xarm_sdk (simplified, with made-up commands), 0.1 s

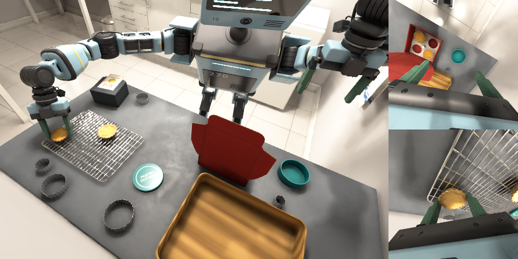R 636 -563 41, 36 20 -91, -49 87 0, 60. L 499 253 329, 0 0 -100, 0 100 0, 110. Base. Camera 982 3 628, -65 -12 -75, -24 97 6
right.set_servo_cartesian([635.8, -563.2, 40.8, -179.7, 24.3, -150.6])
right.set_gripper_position(464)
left.set_servo_cartesian([499.1, 252.8, 329.3, -180.0, 0.1, -180.0])
left.set_gripper_position(850)
base.move(0.0, 0.0, 0.0)

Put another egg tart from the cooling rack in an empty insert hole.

right.set_servo_cartesian([635.8, -563.2, 48.8, -179.7, 24.3, -150.6])
right.set_gripper_position(448)
left.set_servo_cartesian([504.5, 258.4, 329.3, -180.0, 0.1, -180.0])
base.move(0.0, 0.1, 0.0)
